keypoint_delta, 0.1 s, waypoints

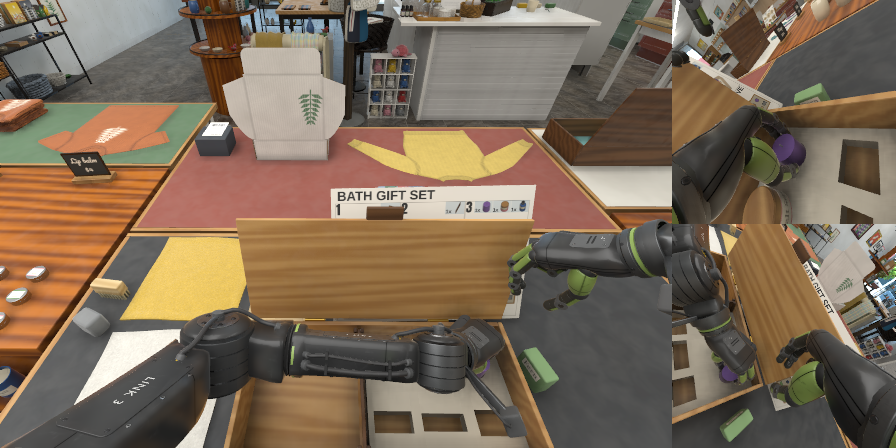R 308 407 276, -1 100 1, -70 -1 71, 30, tips 15 24 124, 24 70 126, 6 69 125, -10 40 66, -21 39 59. L 261 585 248, 18 98 11, -78 21 -59, 38, tips 14 -18 124, 23 -72 125, 6 -71 125, -10 -43 56, -22 -42 51. Base. Head 0 43. Camera 640, 0 68 73, 100 0 0

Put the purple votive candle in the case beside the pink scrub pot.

R501500501503500495496501501t500499500i500500500m500500500r500500500l500501499 L500500500495502497504500504t500503500i500496500m500496500r500500500l501500500 B500500500
